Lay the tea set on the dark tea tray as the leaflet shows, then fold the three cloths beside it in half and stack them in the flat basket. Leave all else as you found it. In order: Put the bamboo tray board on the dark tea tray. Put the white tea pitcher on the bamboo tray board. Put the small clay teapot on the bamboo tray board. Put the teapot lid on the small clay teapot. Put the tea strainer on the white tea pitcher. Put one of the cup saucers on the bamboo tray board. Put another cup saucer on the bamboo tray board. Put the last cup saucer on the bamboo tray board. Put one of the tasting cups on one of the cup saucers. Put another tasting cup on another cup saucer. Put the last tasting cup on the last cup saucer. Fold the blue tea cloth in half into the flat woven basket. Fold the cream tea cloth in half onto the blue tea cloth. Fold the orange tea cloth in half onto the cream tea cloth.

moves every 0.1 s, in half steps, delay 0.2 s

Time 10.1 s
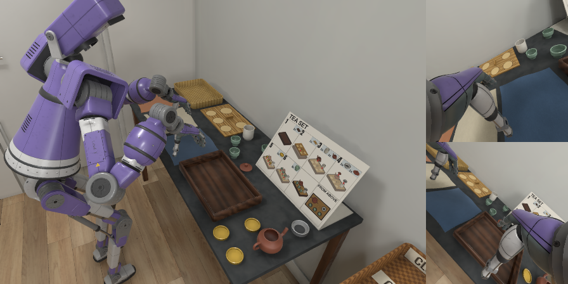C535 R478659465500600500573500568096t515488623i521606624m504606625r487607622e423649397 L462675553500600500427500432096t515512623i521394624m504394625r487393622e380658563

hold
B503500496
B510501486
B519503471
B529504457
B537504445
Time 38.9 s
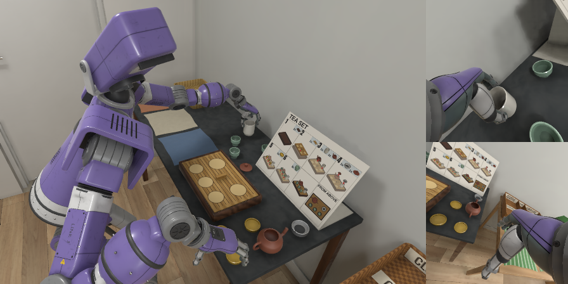C535 R509659350500600500597500522096t515488623i521606624m504606625r487607622e427649319 L553690564500600500403500476053t515487624i524419625m507419625r490458557e462637528

L490456451500510500500
L488476437498512500500e468512514
L488494427498512500500e469514510
L487500425500512500500
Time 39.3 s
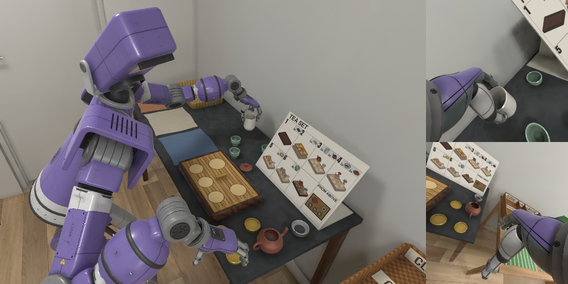C535 R508659350500600500597500522096t515488623i521606624m504606625r487607622e427649319 L551678556500600500402500482053t515487624i524419625m507419625r490457556e457637532

L487500425498512500500
L485500425498514500500
L485500425498514500500
L485500425500512500500
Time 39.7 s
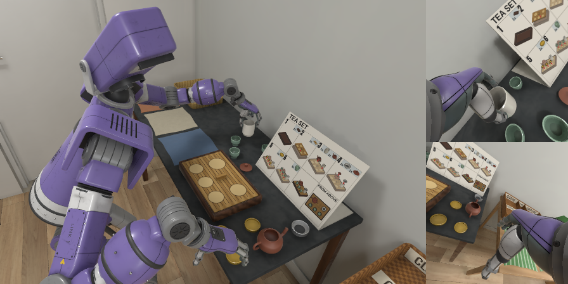C535 R509659350500600500597500522096t515488623i521606624m504606625r487607622e427649319 L548678540500600500400500491053t515487624i524419625m507419625r490457556e451641533

L487500425500512500500
L487500425499512502500
L488500427499512502500
L488498427500512500500
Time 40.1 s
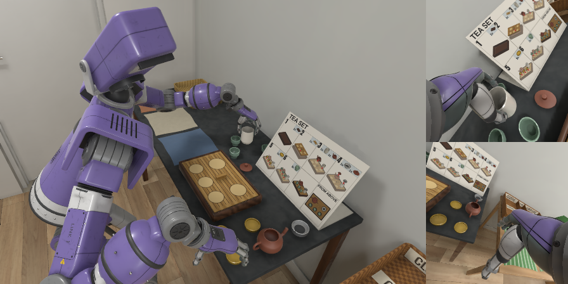C535 R508659350500600500597500522096t515488623i521606624m504606625r487607622e427649319 L545678524500600500400500500053t515487624i524419625m507419625r490457556e448644533

L487500425500514500500
L485500425498514500500
L485500425498512500500
L488500427500512500500
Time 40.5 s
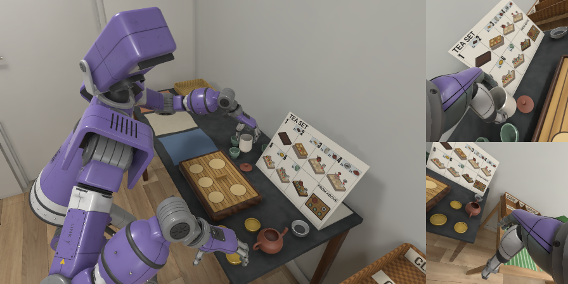C535 R508659350500600500597500522096t515488623i521606624m504606625r487607622e427649319 L542678508500600500400500510053t515487624i524419625m507419625r490457556e448647530

L488500427500512500500
L485500425498512500500
L485498425498512500500
L487498425500514500500
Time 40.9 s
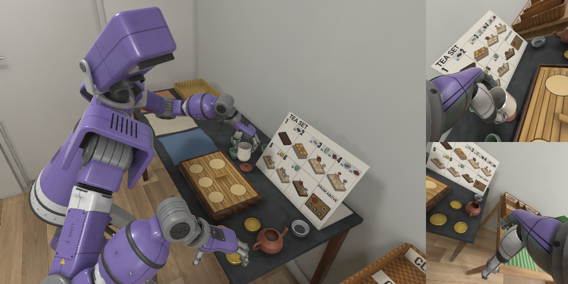C535 R509659350500600500597500522096t515488623i521606624m504606625r487607622e427649319 L539678491500600500402500519053t515487624i524419625m507419625r490457556e449651527

L488500427500512500500t500482497
L487500425500512500500
L485498425500512500500
L485498425500512500500
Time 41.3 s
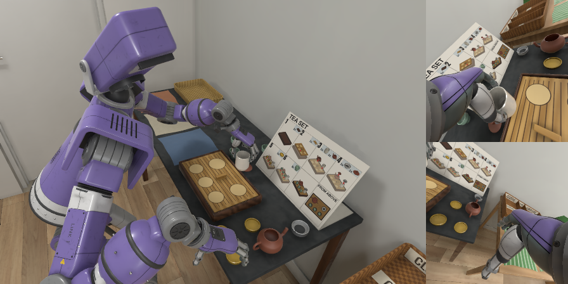C535 R509659350500600500597500522096t515488623i521606624m504606625r487607622e427649319 L535678475500600500404500527053t515487624i524419625m507419625r490457556e452654522

L488502429498512500500
L489510433499512502500
L489520449500510500500
L495530472
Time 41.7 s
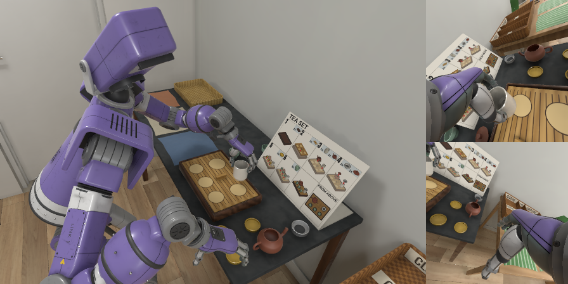C535 R509659350500600500597500522096t515488623i521606624m504606625r487607622e427649319 L532678460500600500407500536053t515487624i524419625m507419625r490457556e456656515

L498532490e493508498
L500526498
L500516502
hold
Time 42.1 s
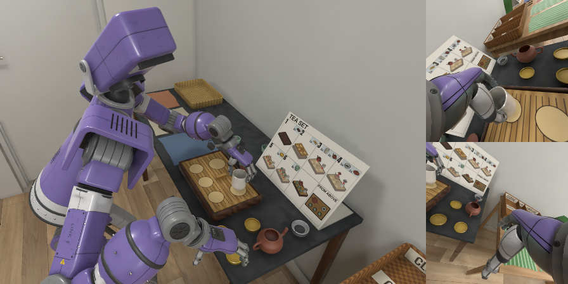C535 R508659350500600500597500522096t515488623i521606624m504606625r487607622e427649319 L531685454500600500408500539053t515487624i524419625m507419625r490457556e456659512

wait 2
L500500500
L500504500
L498506500
L498506499
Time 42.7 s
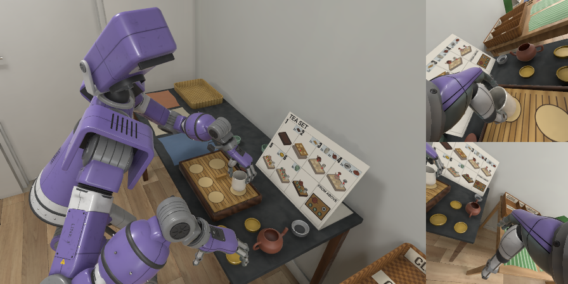C535 R509659350500600500597500522096t515488623i521606624m504606625r487607622e427649319 L531686454500600500408500539053t515487624i524419625m507419625r490457556e456659512

L500506500
L500508500
L500508500
L500506500
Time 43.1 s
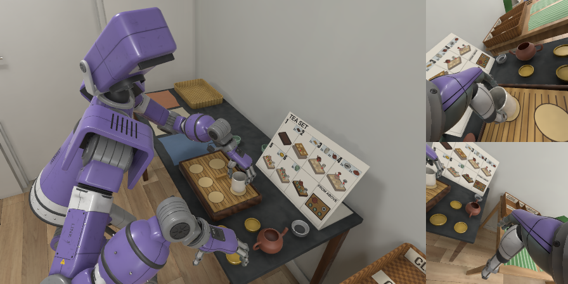C535 R509659350500600500597500522096t515488623i521606624m504606625r487607622e427649319 L531688454500600500408500539053t515487624i524419625m507419625r490457556e455660512

L500506500
L500506500
hold
L500500500
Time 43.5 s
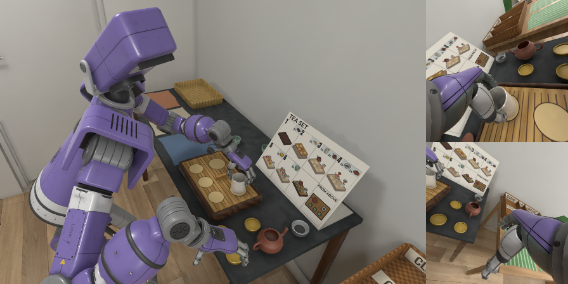C535 R509659350500600500597500522096t515488623i521606624m504606625r487607622e427649319 L531689454500600500408500539053t515487624i524419625m507419625r490457556e454660512

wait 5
R506502507500502500500 L500500500500500502500t501484498
R514506515500506500500 Lt500493500i500504500m500504500
R524510523500510500500 Lt500501500i500499500m500499500
R532512529500512500500 Lt500501500
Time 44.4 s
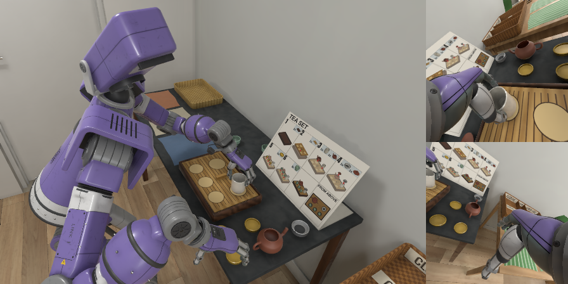C535 R509659351500600500598500521096t515488623i521606624m504606625r487607622e428649318 L531689454500600500408500539053t515487624i524419625m507419625r490457556e454660512

R535514534500514500500 Lt500501500i500498500m500498500
R536516538500516500500 Lt500502500i500498500m500498500
R539516540500516500500 Lt500503500i500496500m500496500
R538514538500514498500 L500498500t500509500i500491500m500491500r500502504
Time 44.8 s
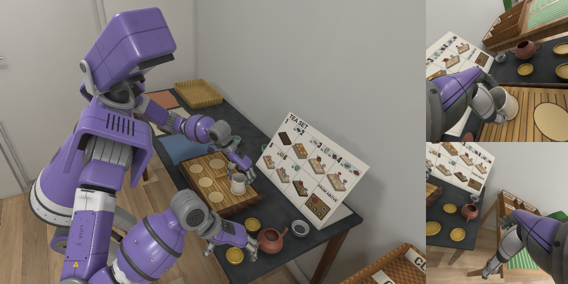C535 R516662357500600500599500512096t515488623i521606624m504606625r487607622e436648316 L531689454499600500408500539057t515490624i524418625m507417625r490457556e455660512

R536514538500514498500 L500488500t500507500m500493500r500503506
R536516538502516500500 L500472500i500495500m500495500r500502508
R538516538502516500500 L500454502
R538516538500516500500 L501442506r500500504
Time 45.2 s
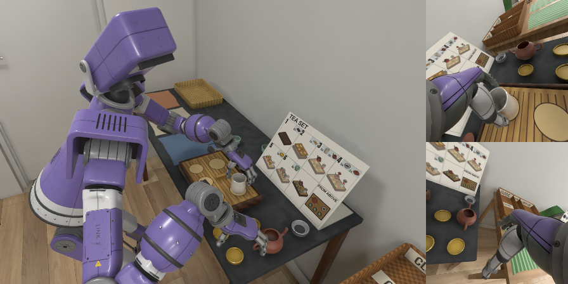C535 R525666366500600500600500500096t515488623i521606624m504606625r487607622e449644315 L531687454500600500408500539073t515497624i524409625m507410625r490460560e455660512

R538514538500516498500 L506446525
R536514538500514498500 L512464547
R537516540500514500500 L517482562
R537516540502516500500 L520500571
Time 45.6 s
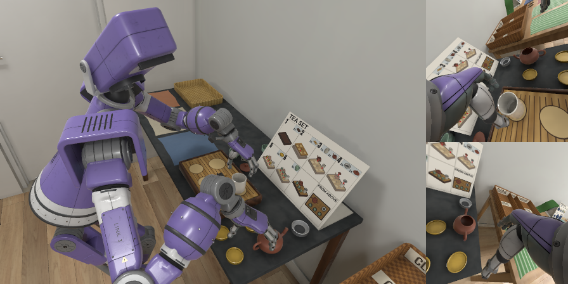C535 R533669373500600500599500488096t515488623i521606624m504606625r487607622e463647321 L532677458500600500408500539074t515498624i524409625m507409625r490460565e458656513

R536516538502516500500 L520508571
R536516538500514500500 L518508572
R538516538500514500500 L518508572502500500500
R538516538500516498500 L520508573
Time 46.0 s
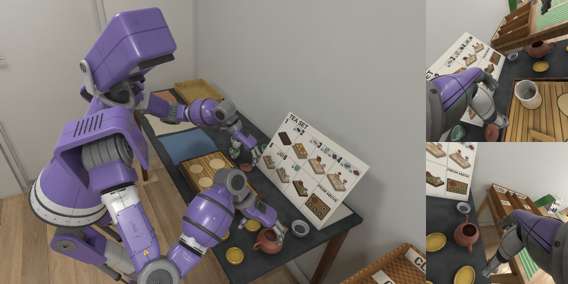C535 R542673383500600500597501475096t515488623i521606624m504606625r487607622e475655335 L537676475499600500408499539074t515498624i524409625m507409625r490460566e455652522

R538514538500516498500 L520508573
R536516538500514500500 L520510573
R533524535500514500500 L517524568
R528532530500512498500 L514536556
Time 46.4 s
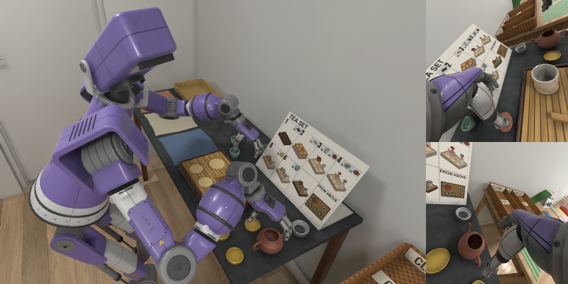C535 R551676391500600500593501464096t515488623i521606624m504606625r487607622e483658347 L541678491499600501408499539074t515498624i524409625m507409625r490460566e453649526

R519540520500508498500 L509552537
R511544510 L505560519
R503542503 L501556506
R500534500 L500546500
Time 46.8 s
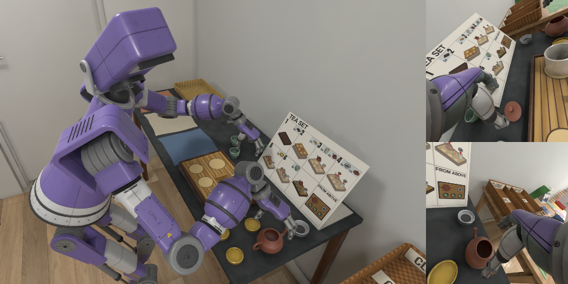C535 R555683396500600500591500458096t515488623i521606624m504606625r487607622e485660353 L544687499499600500408499539074t515498624i524409625m507409625r490460566e452649527

R500524500 L500532498
R500516500 L500522500
R500508500 L500510500
hold
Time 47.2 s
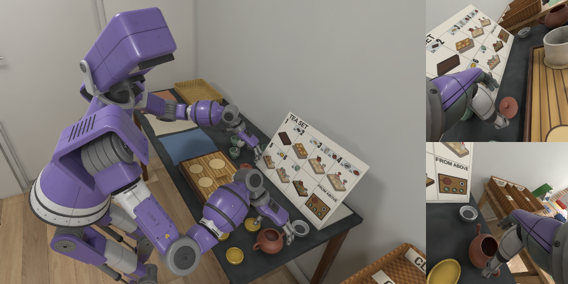C535 R556690396500600500591500458096t515488623i521606624m504606625r487607622e482662354 L544696499499600501408499539074t515498624i524409625m507409625r490460566e450653525

L500500500
hold
R500502500 Lt500497500i500503500m500503500
R500508500 L500504500t500491500i500509500m500508500
R500516500 L500510500t500487500i500512500m500512500
R500522500e497500497 L500514500t500488500i500512500m500512500
